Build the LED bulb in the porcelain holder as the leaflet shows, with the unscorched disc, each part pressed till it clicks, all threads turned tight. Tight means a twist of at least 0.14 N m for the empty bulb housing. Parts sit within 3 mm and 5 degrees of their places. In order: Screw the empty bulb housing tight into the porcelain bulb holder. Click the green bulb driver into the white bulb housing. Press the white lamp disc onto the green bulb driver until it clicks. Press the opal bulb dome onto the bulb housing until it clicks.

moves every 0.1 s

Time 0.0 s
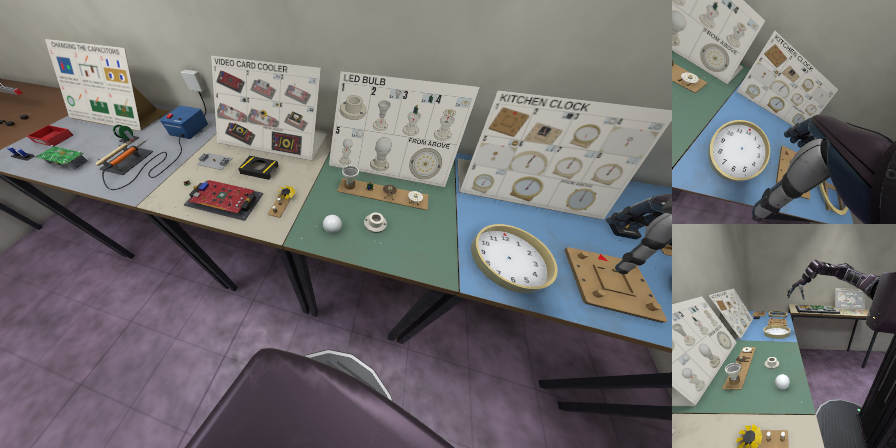C553 R607571298500600500554500584081t513490603i518589604m503590605r489590602l476588586e610531212

R499500500
B503504505
B509513517
R498499502 B517526533
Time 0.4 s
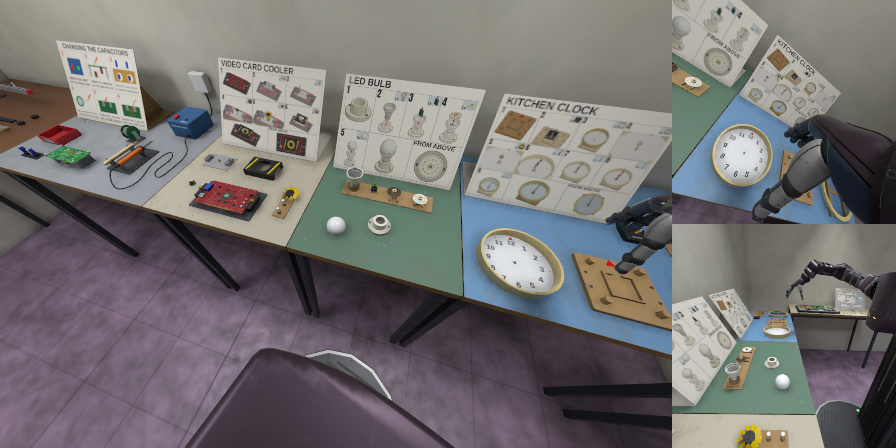C552 R607571298499600501554500584081t513490603i518589604m503590605r489590602l476588586e610531211

B525539547
B530548557
B532551561
B531549561
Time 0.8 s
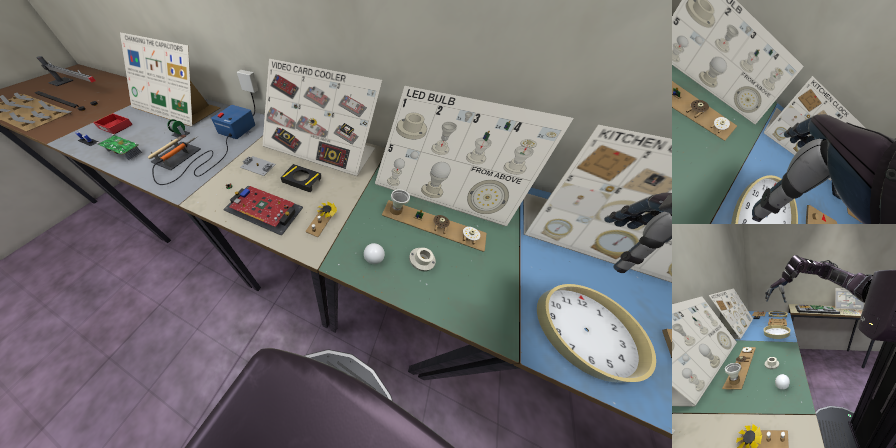C553 R607571298500600500554500584081t513490603i518589604m503590605r489590602l476588586e611530206

B528543553
B522534542
B514521526
hold
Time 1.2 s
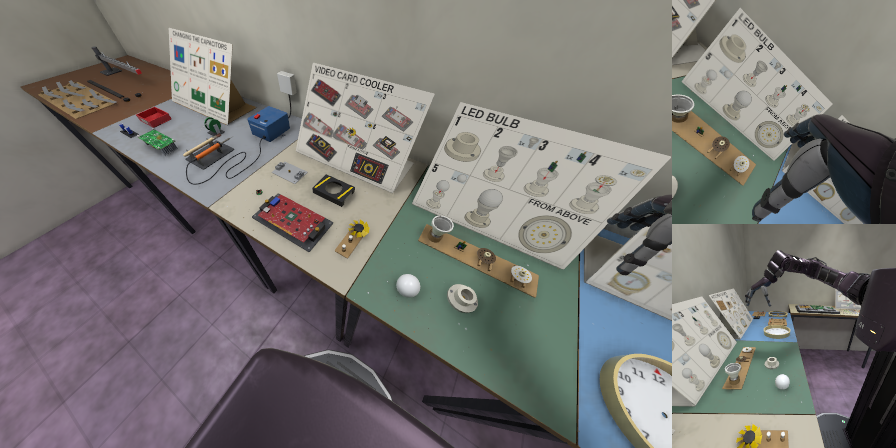C553 R608571297500600499554500584081t513490603i518589604m503590605r489590602l476588586e611531209

hold
hold
hold
hold
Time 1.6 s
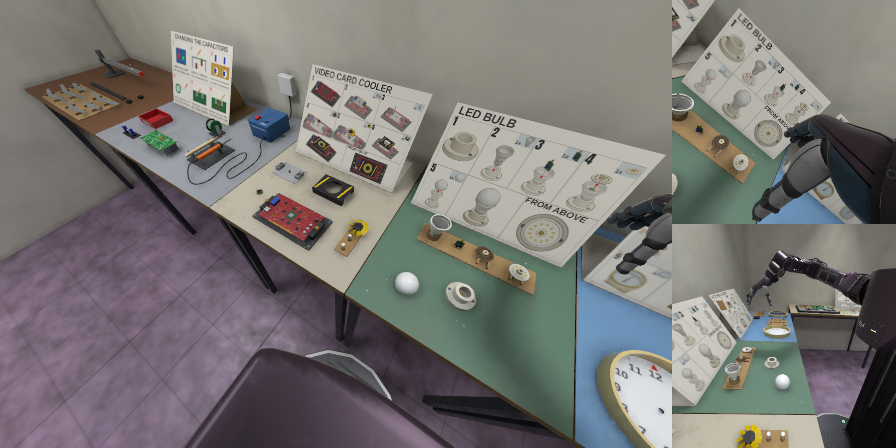C553 R607571298500600500554500584081t513490603i518589604m503590605r489590602l476588586e610531212

hold
hold
hold
hold
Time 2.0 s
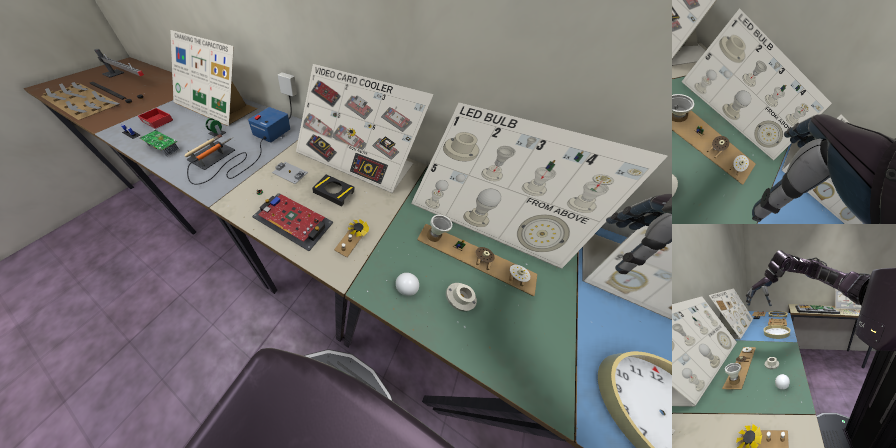C553 R607571298500600500554500584081t513490603i518589604m503590605r489590602l476588586e610531212

Rr500497501
Ri501500500m501500500r500480500l501490505
Ri502500500r501451484l504464503
Rm502500500r502449462l506447484
Rr502467457l505457462
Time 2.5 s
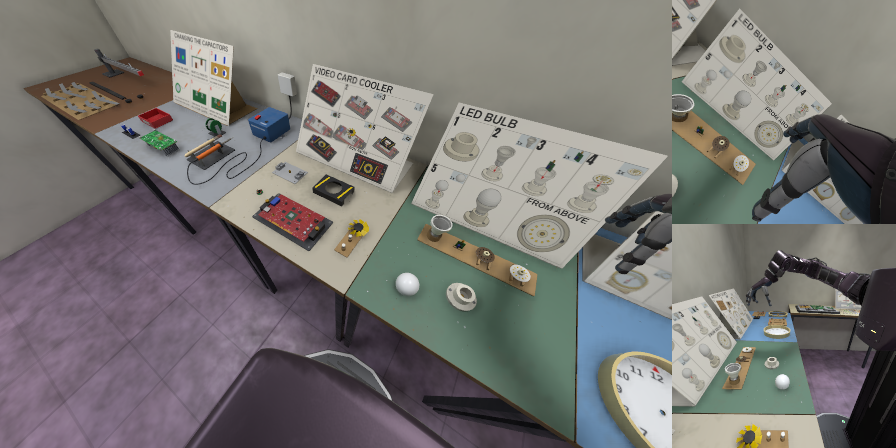C553 R607571298500600500554500584081t513490603i519589604m504590605r490543587l480551589e610531212

Rl502481463
Rl500498478
Rl500500495
R497501503t500504501i500492501m500495500r500501497l500501497
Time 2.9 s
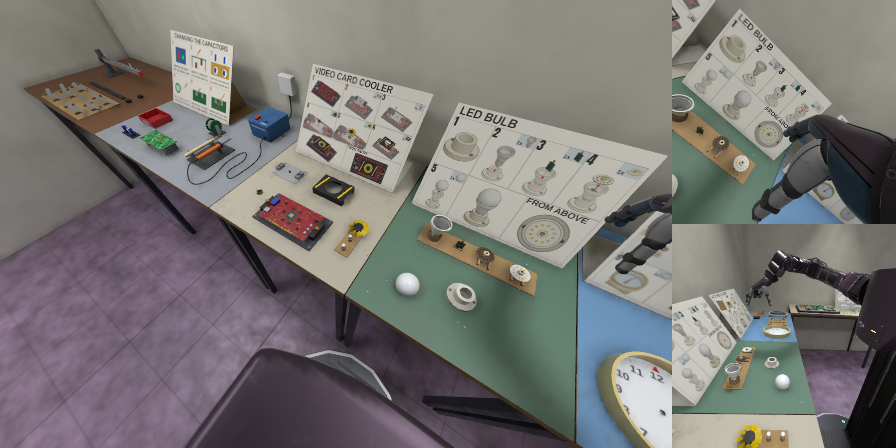C553 R607571298500600500554500584081t513489603i520589604m505590605r492533559l482532552e610531212

R491507509500501500500r500501497
R484515518500502500500t500504501m500495500
R476523527500503500500t500506500m500495500
R471528534500503500500t500511502i500496501m500495500r500500499
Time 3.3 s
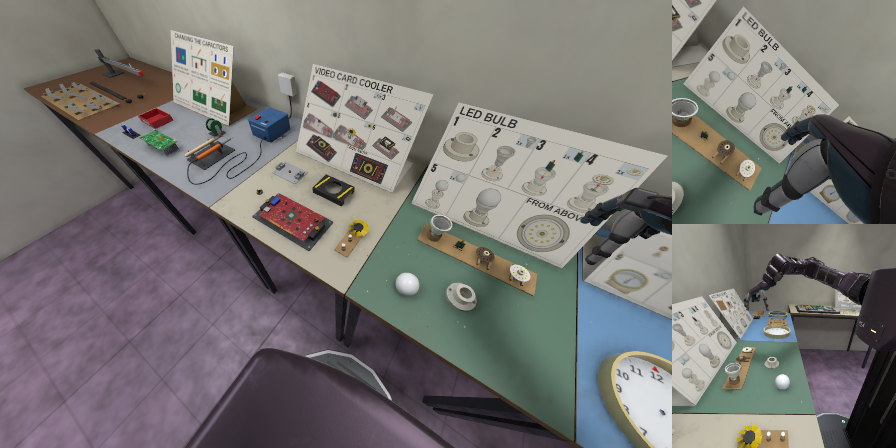C553 R602576304500600500556500583075t513495604i520581605m505584605r492534556l482533550e610530220

R468531537500503500500t500501500i500499500m500499500
R469531537500504500500t500500499m500499500e491503551
R469530536500504499500t500498499i500502499e487505552
R469530536501504499500i500501500e484508551
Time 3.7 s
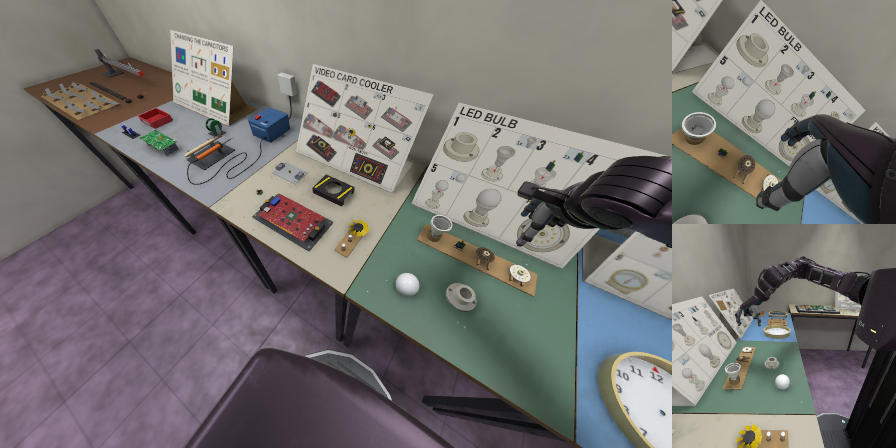C553 R591589318500600499560501580069t513498604i520580605m505581605r492534555l482533550e607531240

R468530536501503500500
R468530537501503500500
R468530537500504500500
R470529534500504500500
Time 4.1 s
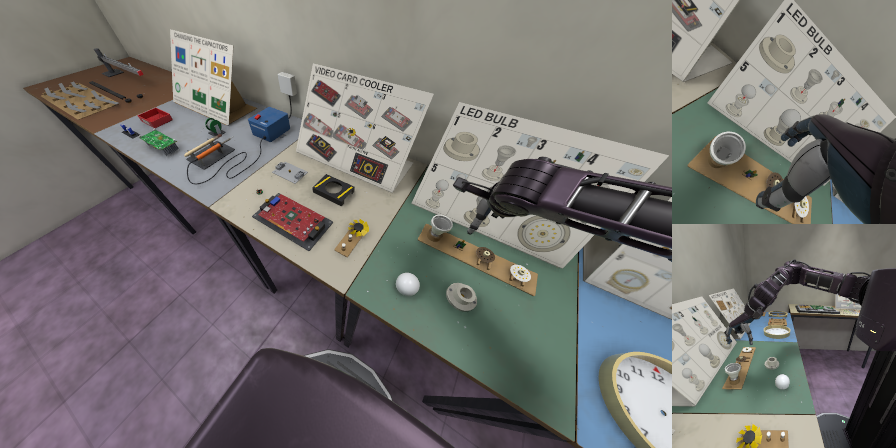C553 R579601333500600499564500577070t513498604i520580606m505581605r492534555l482533550e599538259

R475524528501503500500e477515533
R482517520
R488510512501501499500
R493505506
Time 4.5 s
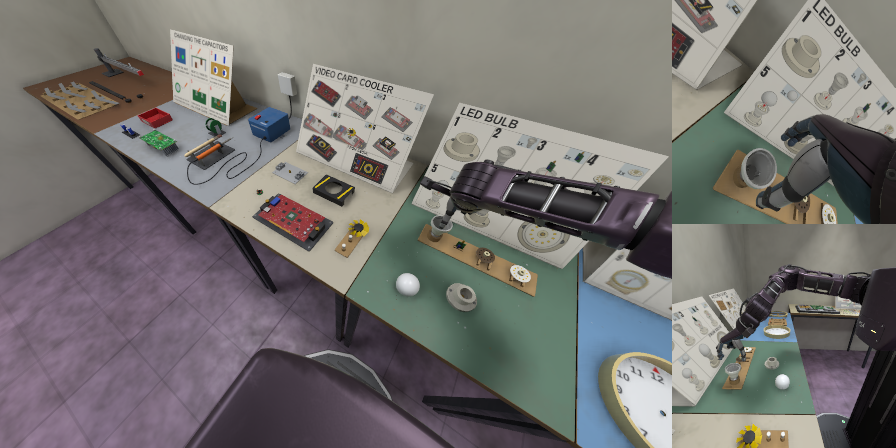C553 R571609342500600500566500575070t513498604i520580606m505581605r492534555l482533550e591543270

hold
R499500500500500500500
R499499500
hold
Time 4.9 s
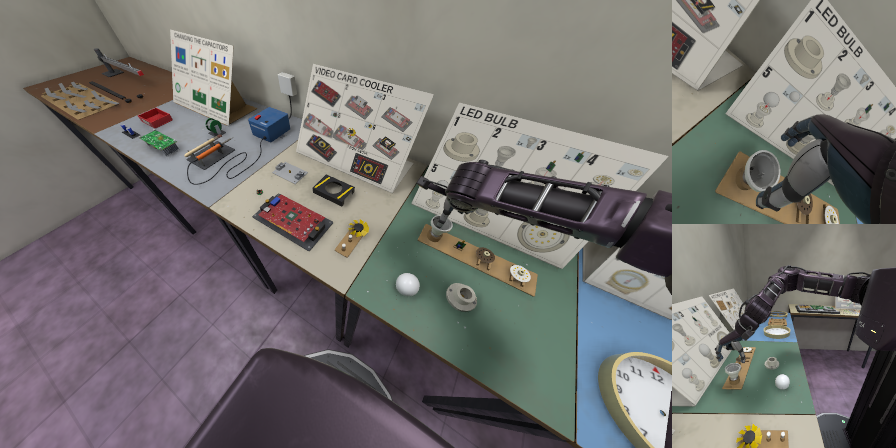C553 R571609343500600500566500575070t513498604i520580606m505581605r492534555l482533550e591543271

hold
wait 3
R498499499
hold
R498499499
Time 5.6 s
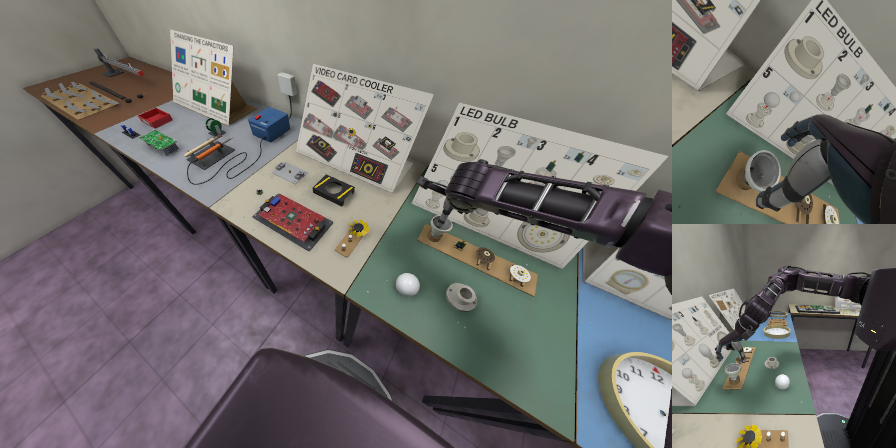C553 R570609342500600500566500575070t513498604i520580606m505581605r492534555l482533550e591543271

hold
hold
R499503499t500503500i500499500m500498500
R499508499t500505500i500496500m500495500
R499514499
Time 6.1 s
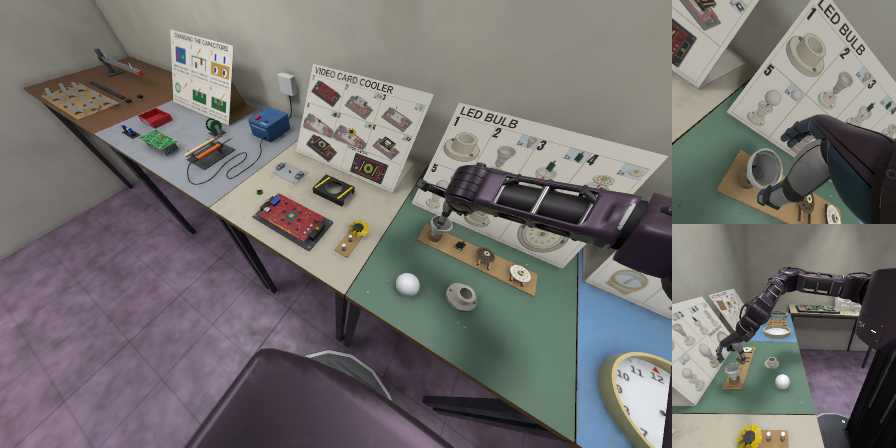C553 R570611342500600500566500575064t513502604i520578606m505578605r492534555l482533550e591544271

R498516500t500506500i500498500
R498516500t501522499i500490500m500490499r500500499l501500499
R498513500t499500500i500499500m500499500r500500501l501500500
R499509500r500500501
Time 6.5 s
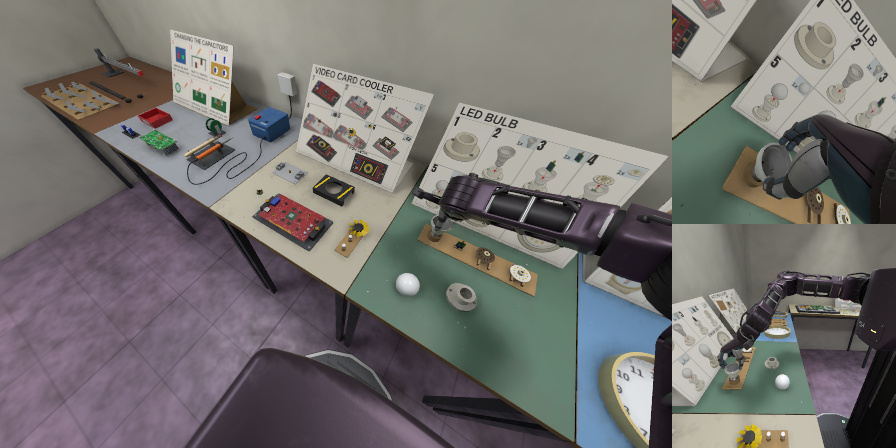C553 R570617343500600500566500575051t513510605i520573606m505572605r492534555l482533549e590548272

R499507499t499489500m500505501
R500504500t500494500m500502500
hold
hold
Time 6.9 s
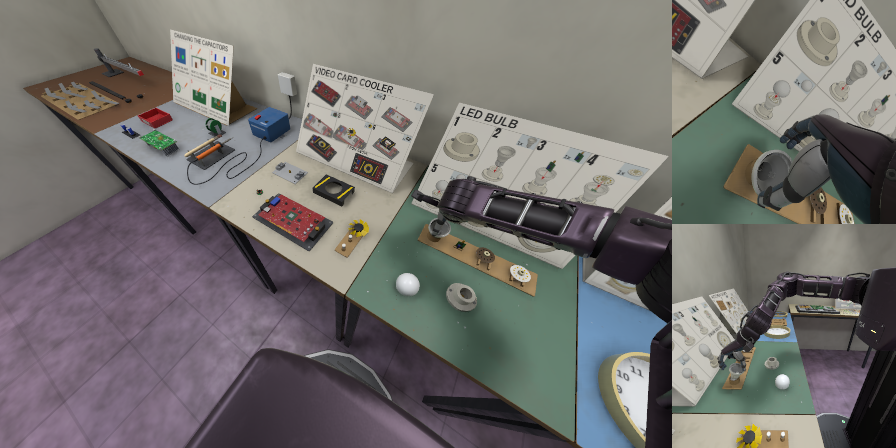C553 R570618342500600500566500575064t512499604i520576606m505576605r492534556l482533550e590549272

Rt501501500
Rt501502500
Rt500505500i500496500m500495500
Rt500506500
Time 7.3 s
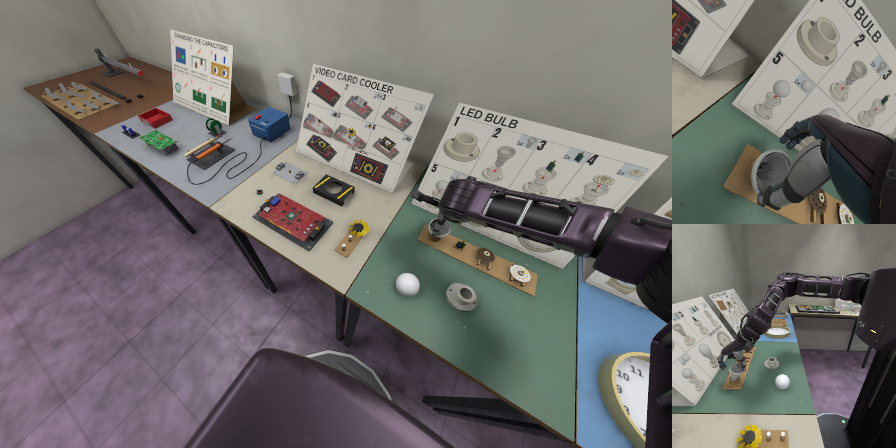C553 R570618342500600500566500575060t513501604i520574606m505573605r492534556l482533550e590549272

Rt500506500i500496500m500495500
Rt500506500i500496500m500495500
Rt500506500i500496500m500495500
Ri500496500m500495500
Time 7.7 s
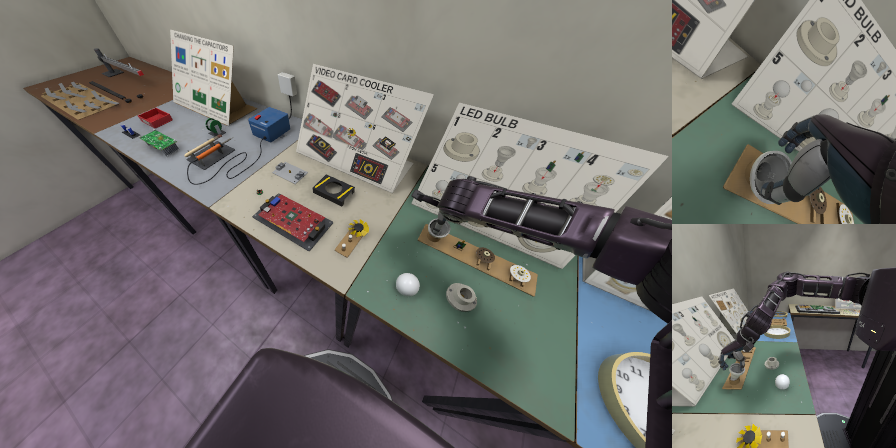C553 R570618342500600500566500575047t513508604i520569606m505567605r492534556l482533550e590549272

Rt500505500i500496500m500495500
Rt500505500i500495500m500495500
Ri500495500m500495500
Rt500504500i500495500m500495500
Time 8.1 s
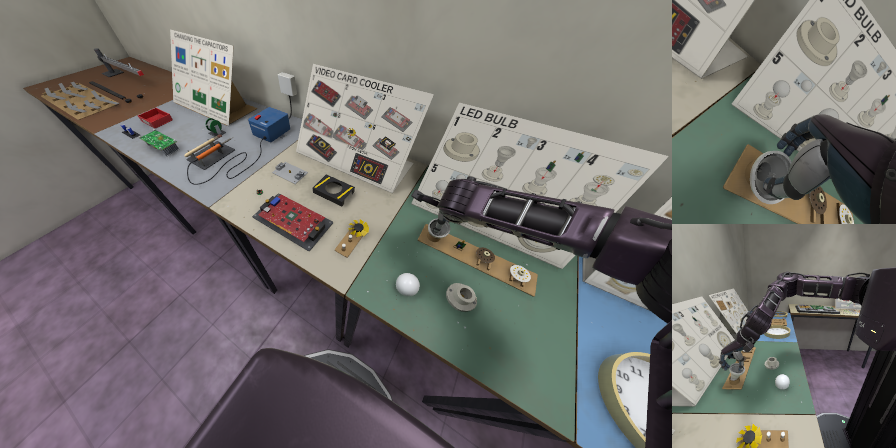C553 R570618342500600500566500575036t513513604i520563606m505561605r492534556l482533550e590549272

Rt500504500i500494500m500495500
Rt500504500i500494500m500495500
Rt500504500i500494500m500495500
Rt500504500i500494500m500495500
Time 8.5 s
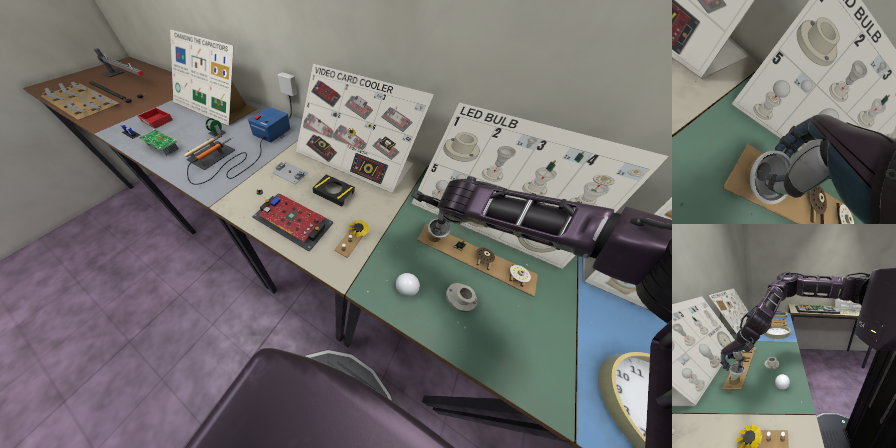C553 R570618342500600500566500575025t513518604i520556606m505555605r492534556l482533550e590549272

Rt500504500i500494500m500495500
Rt500504500i500494500m500499500
Rt500504500i500494500m500501500
Rt500505500i500498500
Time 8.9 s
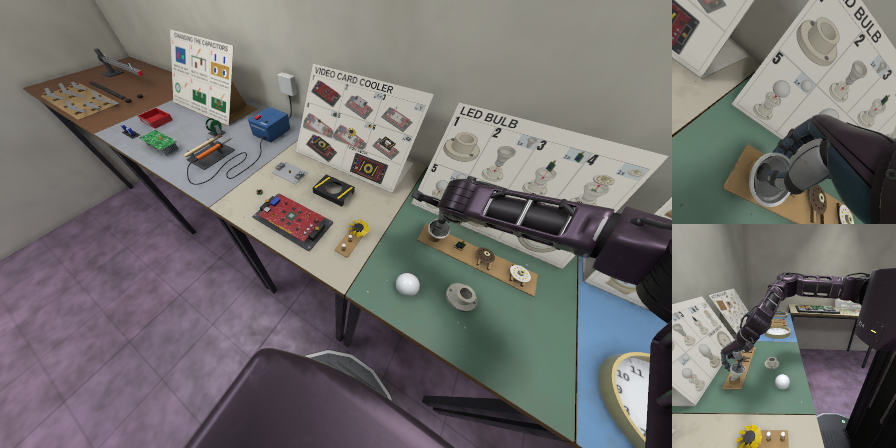C553 R570618342500600500566500575017t513522604i520550606m505554605r492534556l482533550e590549272

Rt500505500
Rt500505500i500500499
Rt500505500
Rt500505500
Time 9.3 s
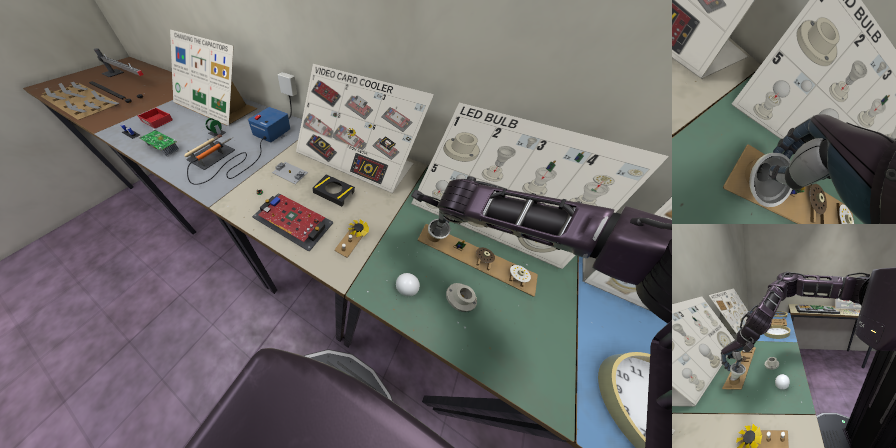C553 R570618342500600500566500575012t513528604i520551606m505554606r492534556l482533550e590549272

Rt500505500
Rt500504500
Rt499504500
Rt499504500
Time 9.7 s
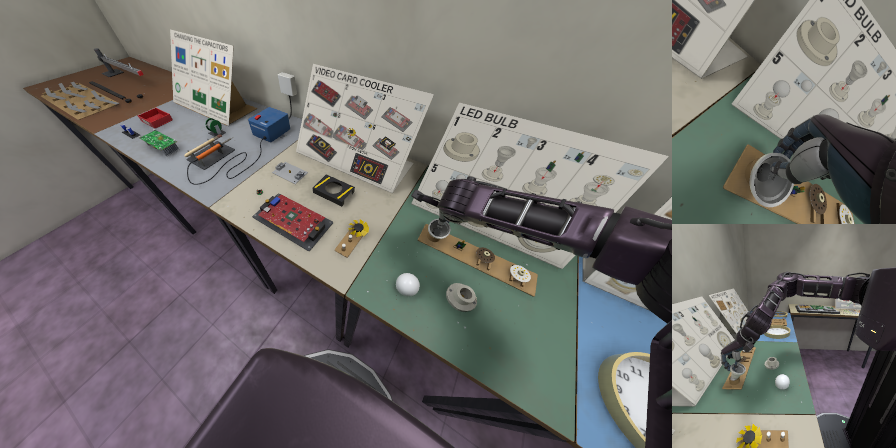C553 R570618342500600500566500575007t513533605i520551605m505554606r492534556l482533550e590550272

Rm500499500
Rt501504498i499497499m500497499r500500499
Rt501508496i499494498m500494498r500500497l500500498
Rt502513494i499492497m500492497
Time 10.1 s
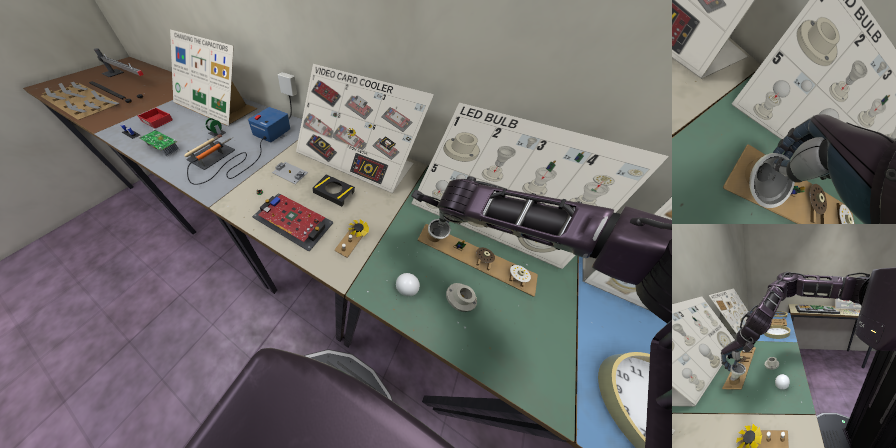C553 R570618342500600500566500575000t513538603i520549605m505551605r492534554l482533549e590550272

Rt501507497i499495498m500496498
Rr500500498l500500498
Rt501507497r500500498
Rr500500498l501500498
Ri500495499r500500498l501501498
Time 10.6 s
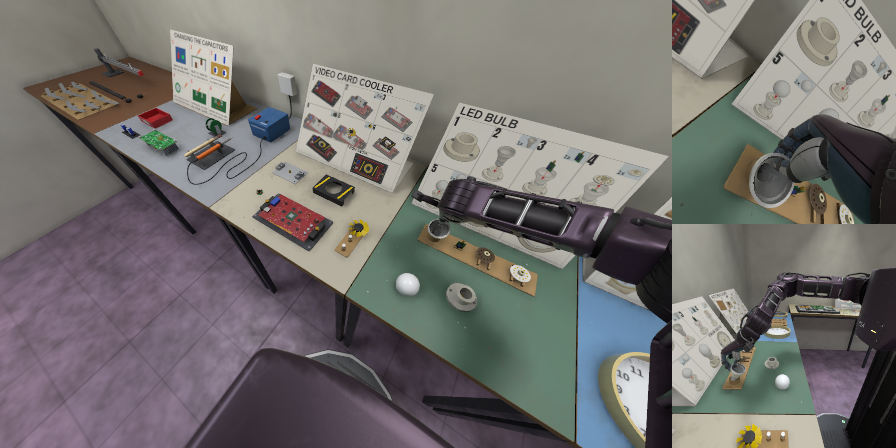C553 R570618342500600500566500575000t513538603i519549605m505550604r492534551l482533546e590549272

Rt501508497r500500498
Rr500500498l500500498
Rt501506497l500500499
R499500500t500502499i499499499m500499499r500500501
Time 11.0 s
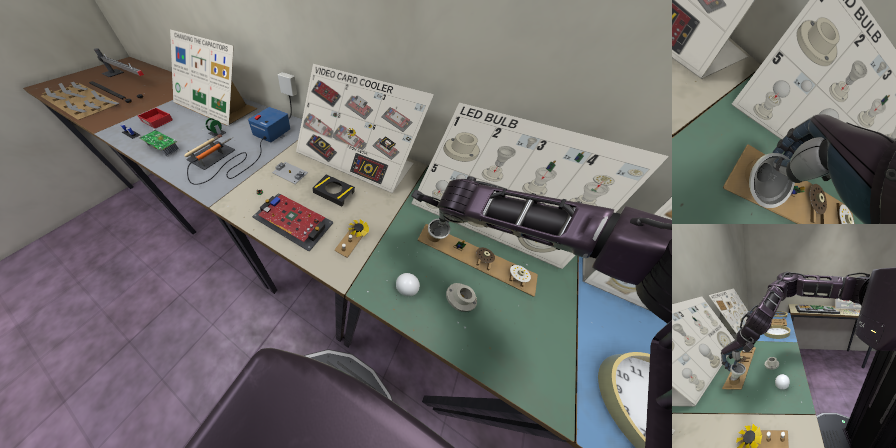C553 R570618342500600500566500575000t513538603i520549605m505550604r492533549l482534544e590549272

R500500501t500499500i500501500m500501500l500500501
R501500503t500497500i500504500m500503500
R502499504t500498500i500503500
R502499505
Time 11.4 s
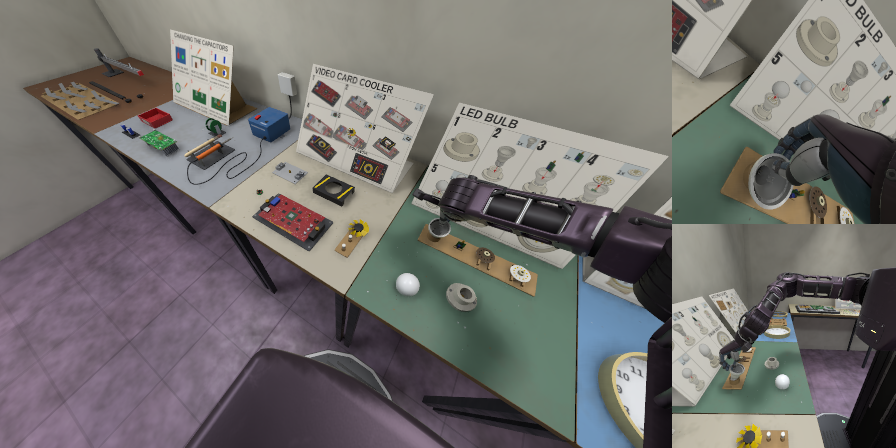C553 R571618344500600500566500575005t513535603i520552605m505553604r492534551l482534545e590550272

R503500505t500495501i500499500m500499501r500500502l500500501
R503500504t500493501i500499500l501499502
R502500504l501498503
R502500504t500495501i500501500r500500502
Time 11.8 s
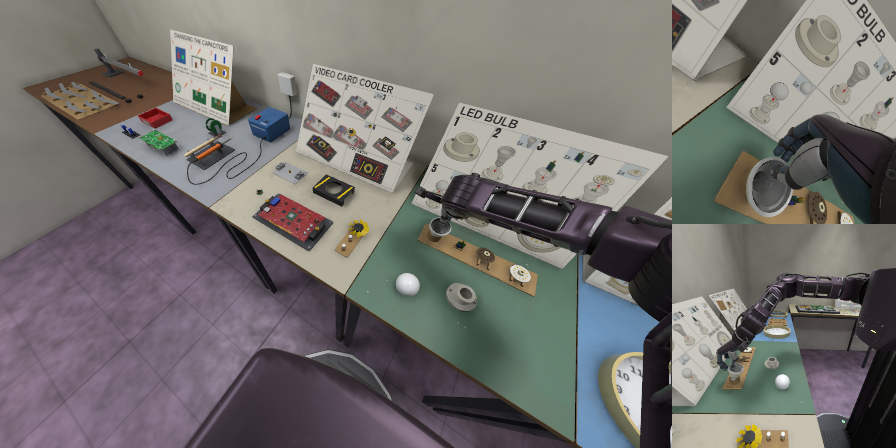C553 R573619346500600500566500575010t513529604i520551605m505552605r492534553l483532548e589550272

R502500504
R503500504r500500502l500500501e498497502
R503499504
R502499503
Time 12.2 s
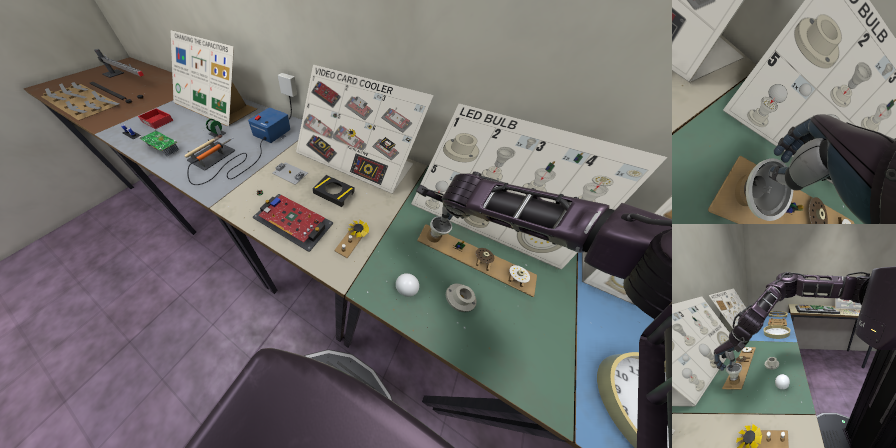C553 R574619347500600500566500575013t512527605i520552605m505552605r492533555l483532549e589550273

R501500502r500500501l500500501
hold
Rl500501501
hold
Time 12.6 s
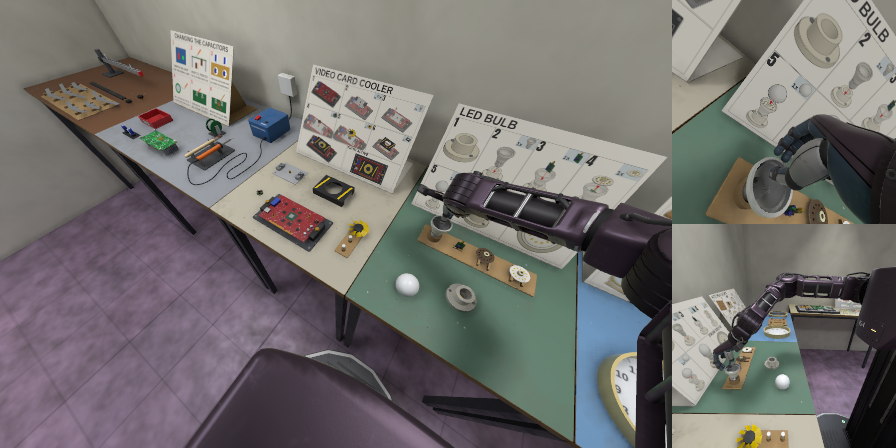C553 R575620348500600500566500575013t512527605i520552605m505552605r492533555l482532550e588551273

hold
hold
hold
hold
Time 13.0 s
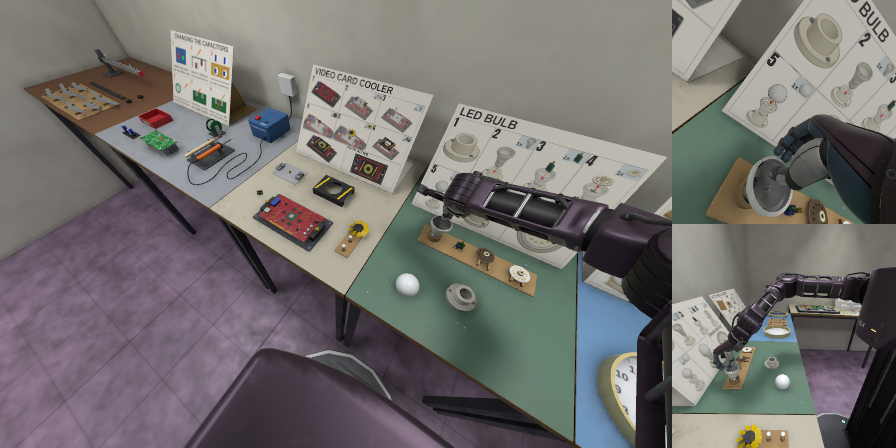C553 R575620348500600500566500575013t512527605i520552605m505552605r492533555l482533550e588551273

hold
R499496500t500493500i500507500m500508500
R499492500t500481500i500519500m500520500
R499488499t500473500i500527500m500527500
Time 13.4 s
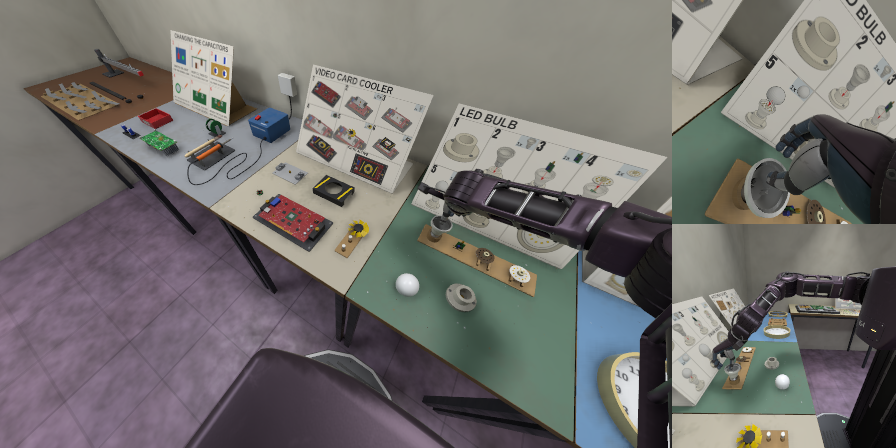C553 R575618348500600500566500575036t512516605i520564605m506565605r492533555l482533550e588550273

R498486498t500478500i500521500m500521500
R497486497
R494488495500500501500
R491492491
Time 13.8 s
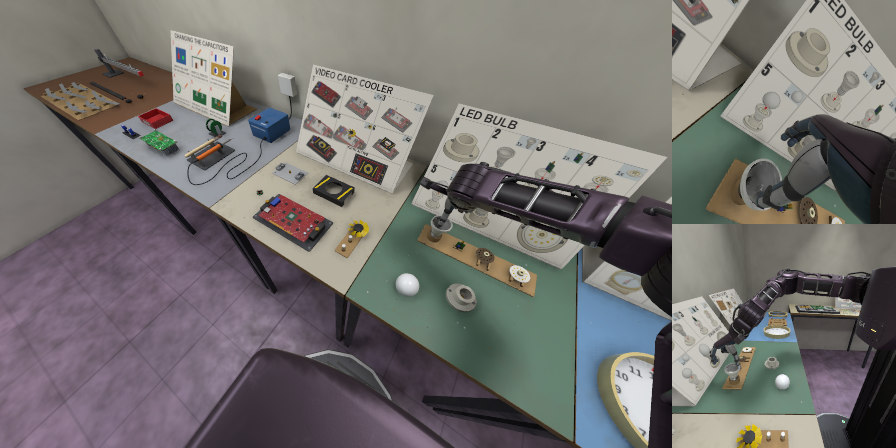C553 R573613346499600500566500575070t512498605i520580605m506580605r492533555l482533550e590547272

R490495489
R491498490
R493499492
R495499495
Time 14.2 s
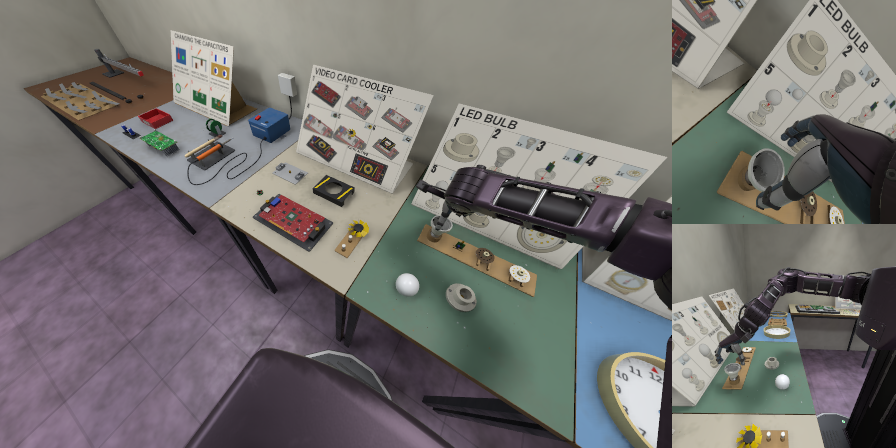C553 R571612343499600500566500575070t512498605i520580605m506581605r492533555l482533550e591546271

hold
hold
R498500499
hold
hold
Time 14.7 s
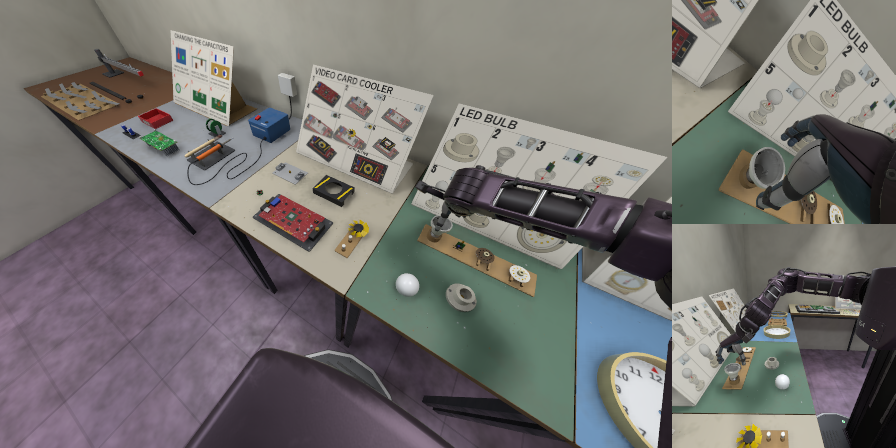C553 R570612342499600500566500575070t512498605i520580605m506581605r492533555l482533550e591546271

hold
R499502500
R499505500
R498510501500501499500
R498512500
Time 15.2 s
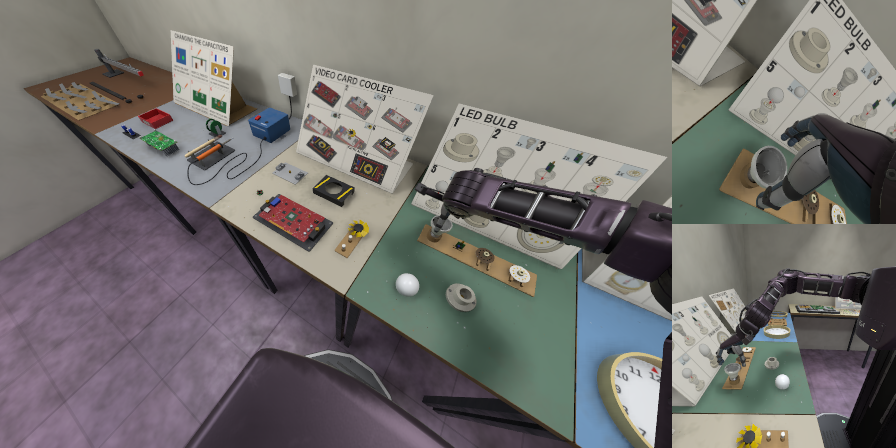C553 R570614343500600500567500575070t512498605i520580605m506581605r492533555l482533550e591547271

R498512500e497505503
R499509500
R499505500
R499504499
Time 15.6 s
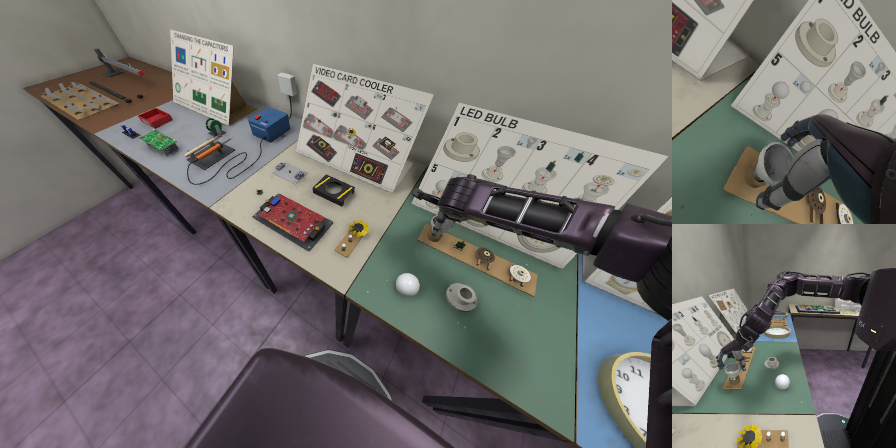C553 R570618343500600500567500574070t512498605i520580605m506581605r492533555l482533550e590549272

hold
hold
hold
Rt500504500i500495500m500495500
hold
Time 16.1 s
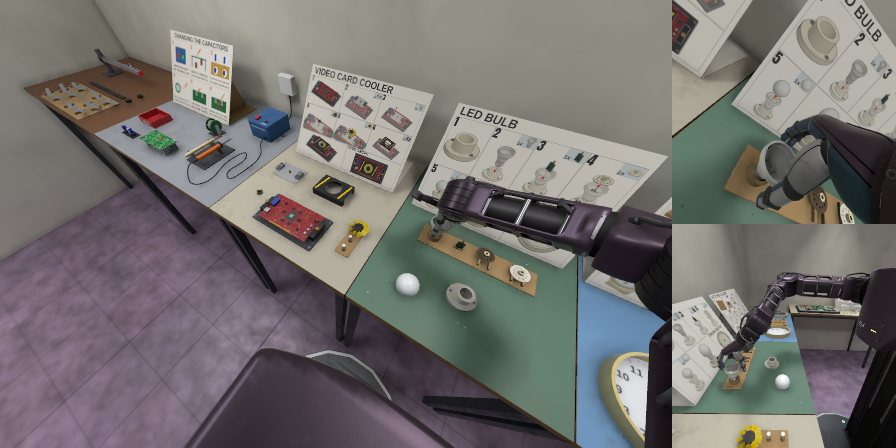C553 R570619343500600500567500574068t512499605i520579605m506580605r492533555l482533550e590549272

Ri500495500m500495500
Rt500503500i500495500m500495500
Rt500503500i500495500m500495500
Rt500503500i500495500m500495500
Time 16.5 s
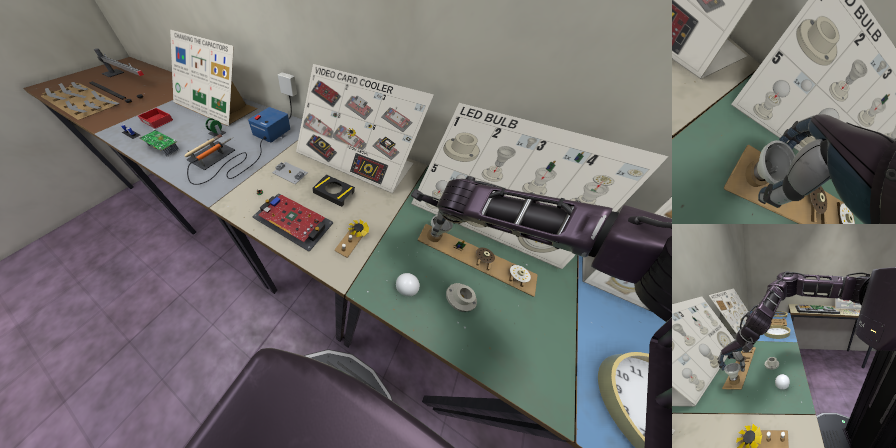C553 R570619343500600500567500574057t513503605i520572605m506573605r492533555l482533550e590549272

Rt500503500i500495500m500495500
Rt500503500i500495500m500495500
Rt500503500i500495500m500495500
Rt500499500i500499500m500499500
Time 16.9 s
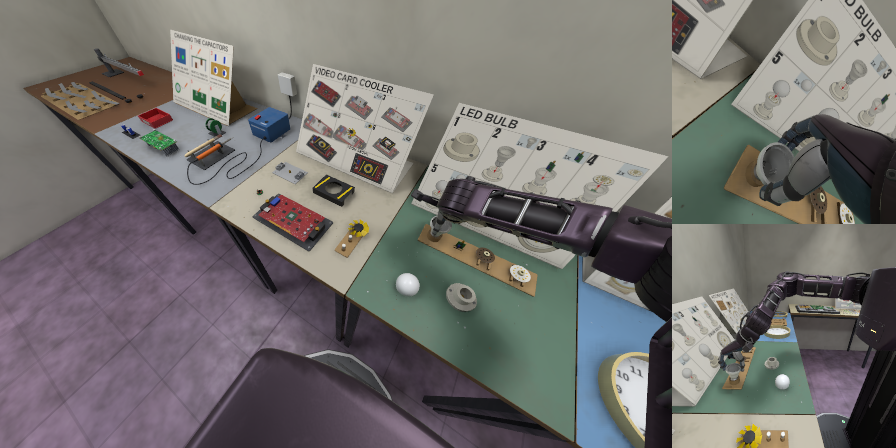C553 R570619343500600500567500574050t513505605i520567605m505568605r492533555l482533550e590549272

Rt500506500i500498500m500498499
Rt501514500i499495500m500495499r500500498l500500498
Rt501519498i499493499m500493498
Rt501517499i499492499r500500497
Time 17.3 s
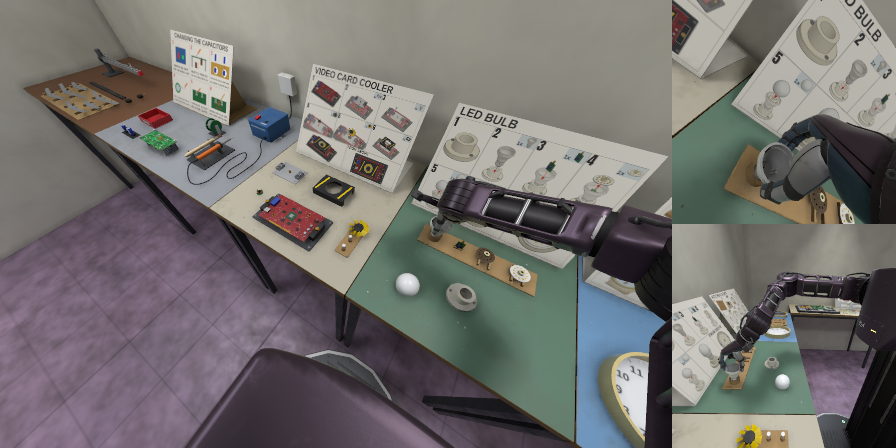C553 R570619343500600500567500574048t513507605i520567605m506568605r492533554l482533549e590549272

Rt500517498i499491499m500491498l501500498
Rr500500498
Rr500500498l501500498
Rr500500498l500500498
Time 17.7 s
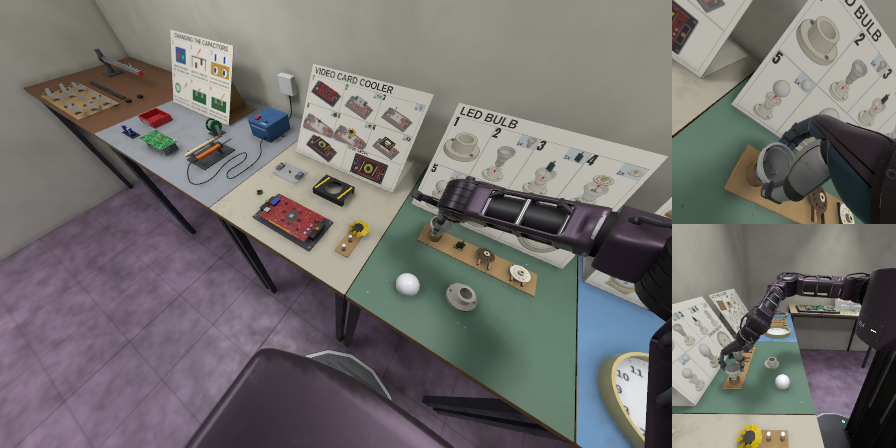C553 R570619343500600500567500574048t512507605i520567605m506568605r492533552l483533547e590549272

R499493500
R499481500r500500498l500500498
R499471499500492500500
R499469496500477500500e515478482
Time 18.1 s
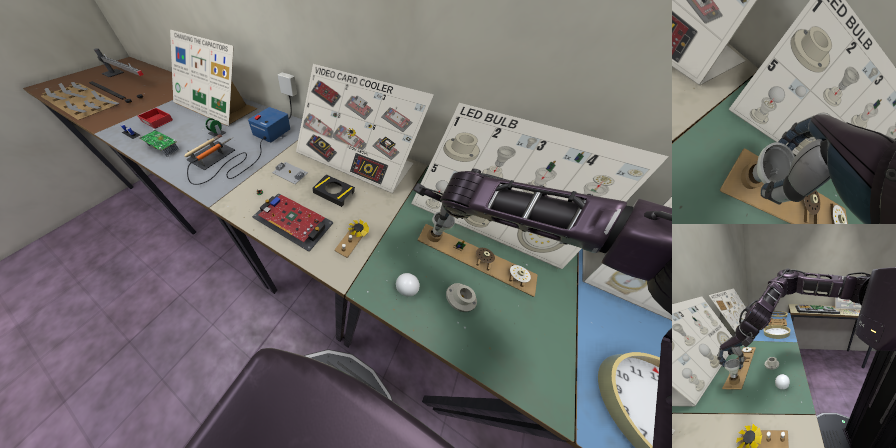C553 R570613342500600500565500576048t512507605i520567605m506567605r492533549l483533544e591546271

R500473490500464500500r499501499l500501499e522479472
R502480483500457500500e525484466
R502488477500454500500e526489461
R502494474500454500500
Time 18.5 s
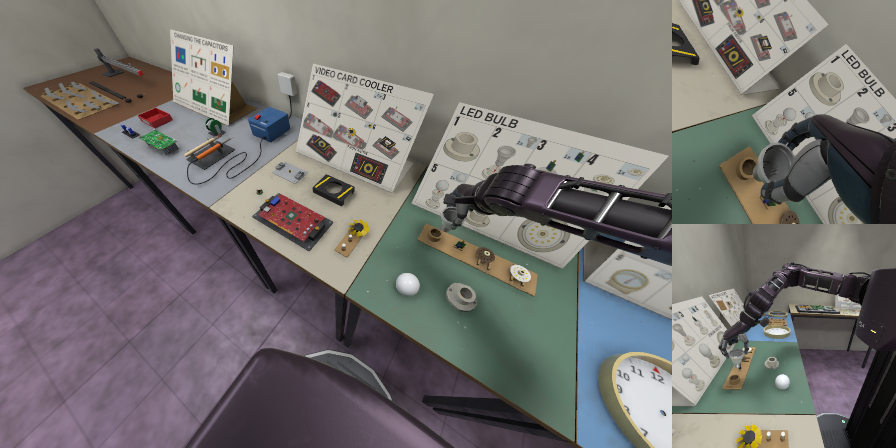C553 R571604337500600500516500599048t512507605i520567605m506567605r491534548l482534544e600539259

R502498474500455500500t501517499r500501499l500501499
R502499475500456500500
R502500475500456501500
R502500475500456501500
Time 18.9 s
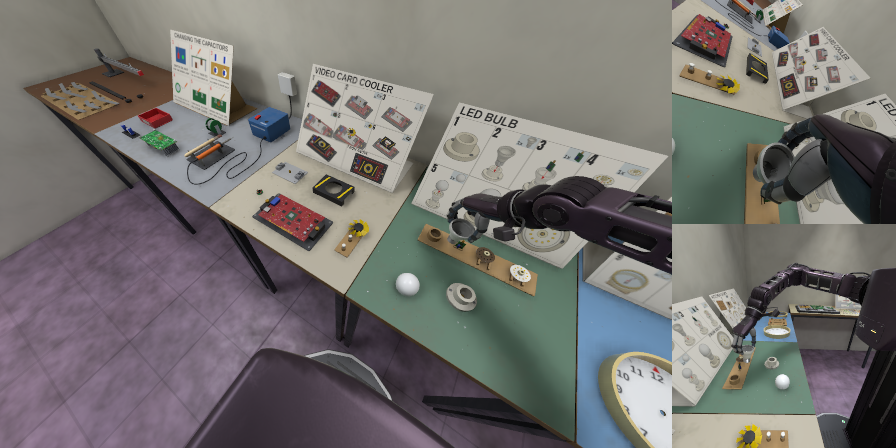C553 R572604327501600500458500591048t512507605i520567605m506567605r492535547l482535543e606540248

R502500473500454501500
R502500473499453500500
R502500472499453500500
R501500473499453500500e498512506
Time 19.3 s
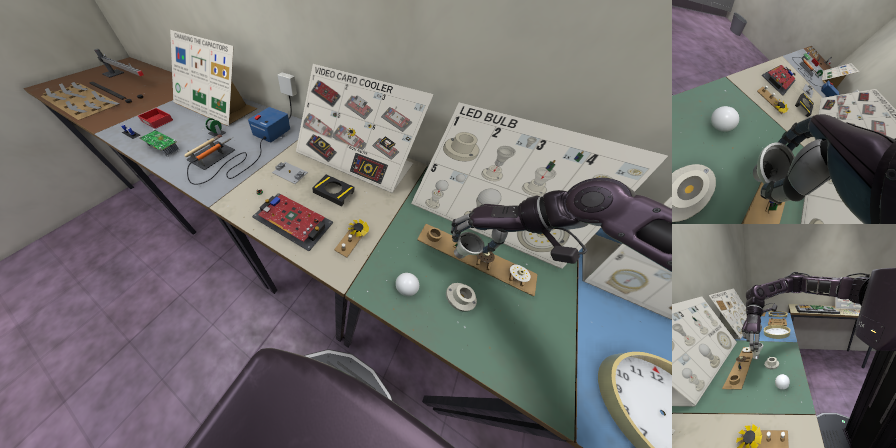C553 R573604317500600501413500549048t512507605i520567605m506567605r492535547l482535543e608550244

R502501472499453500500e497504509
R502500473499453500500
R502501473499453500500
R501504474499453500500
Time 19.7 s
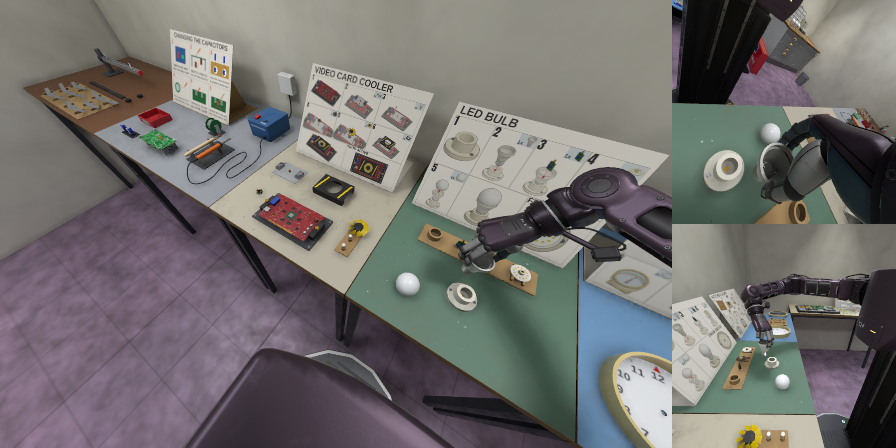C553 R575603306499600501401500488048t512507605i520567605m506567605r492535547l482535543e607550247

R501507476499456499500e484451524
R502509483499465499500e481454525
R501510489499475499500e484475521
R500510494e491492512
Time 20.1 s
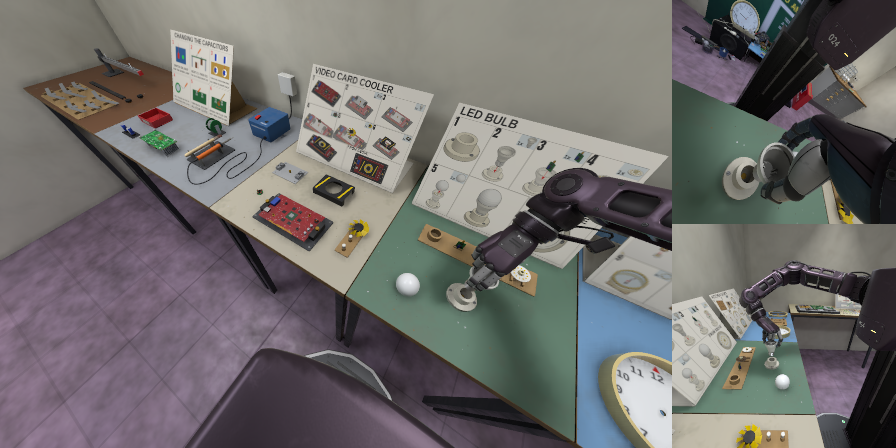C553 R576607299499600500418500442048t512507605i520567605m506567605r492535547l482535543e601536256

R500507497500495500500
hold
R499501500
hold
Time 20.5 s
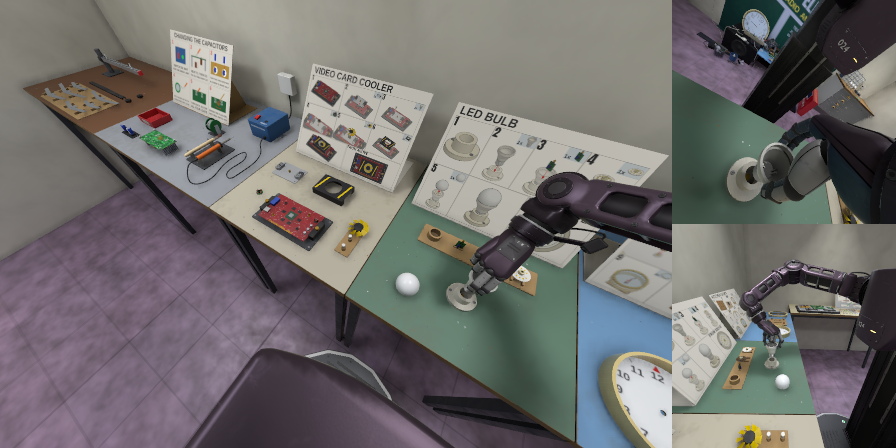C553 R576609299499600500421500439048t512507605i520567605m506567605r492535547l482535543e600536257

Rt502517498m499491499r500501499
hold
hold
hold
